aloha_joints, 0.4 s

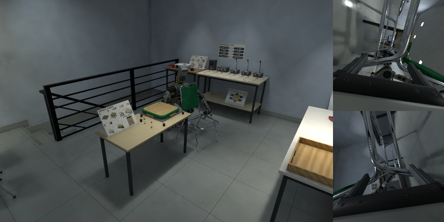R joints -4 17 19 57 -70 90 -29, 359 -254 333, 47 88 0, 0 0 -100, 110. L joints 21 39 -57 42 -16 84 -48, 376 221 334, 21 -98 0, 0 0 100, 110. Torso joints 20. Base. Camera 2384 -2100 1720, -72 56 -40, 61 79 0
[0.364, 0.681, -0.992, 0.732, -0.283, 1.468, -0.839, 1.00, -0.064, 0.300, 0.324, 1.003, -1.224, 1.573, -0.503, 1.00, 0.020, 0.000, 0.000, 0.000]

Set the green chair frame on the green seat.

[0.361, 0.666, -0.992, 0.822, -0.292, 1.365, -0.819, 1.00, 0.158, 0.348, 0.177, 0.759, -1.284, 1.710, -0.556, 1.00, 0.020, 0.000, 0.000, 0.000]
